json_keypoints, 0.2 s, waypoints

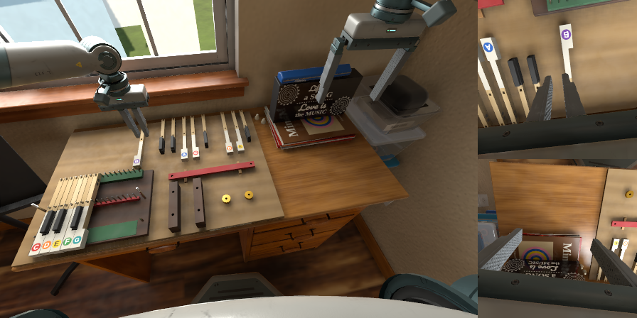R 527 -309 281, 0 0 -100, 0 100 0, 128. L 643 286 85, -1 0 -100, -10 100 0, 19. Base. Camera 130 -6 575, 60 -5 -79, -8 -100 0
{"right": {"points": [527.4, -309.1, 400.9, 527.1, -383.2, 281.0, 527.2, -235.2, 280.9]}, "left": {"points": [644.2, 285.8, 205.5, 640.8, 305.3, 85.5, 644.6, 266.8, 85.4]}, "base": [0.0, 0.0, 0.000]}

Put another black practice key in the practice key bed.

{"right": {"points": [527.0, -309.4, 401.2, 526.8, -383.4, 281.2, 526.9, -235.4, 281.2]}, "left": {"points": [697.4, 253.1, 200.4, 695.3, 272.5, 80.4, 699.2, 234.1, 80.4]}, "base": [-0.2, 0.7, 0.000]}
